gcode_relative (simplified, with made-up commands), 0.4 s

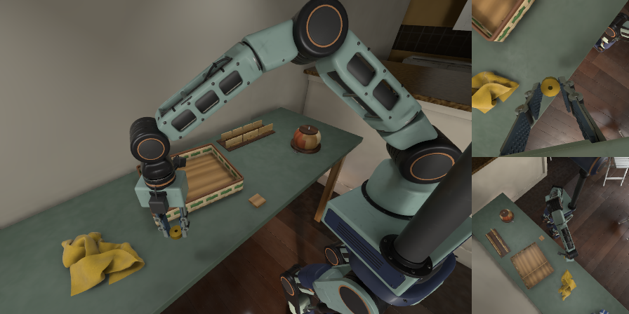R 246 537 158, 2 0 -100, -45 -89 -1, 34. Base. Camera -129 544 643, 72 -36 -60, -45 -89 -1

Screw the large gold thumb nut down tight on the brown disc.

G91 G1 X41.8 Y-102.3 Z1.6 A0.0 B0.0 C0.0 S26.7
